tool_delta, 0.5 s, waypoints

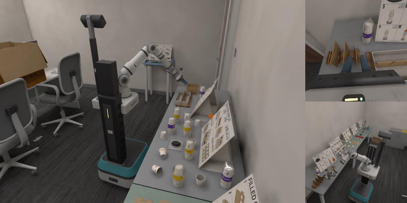R 353 707 1921, 75 62 -22, -28 0 -96, 26. Base. Camera 1606, -1 43 90, 100 1 0

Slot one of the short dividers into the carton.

R494500554500501501500
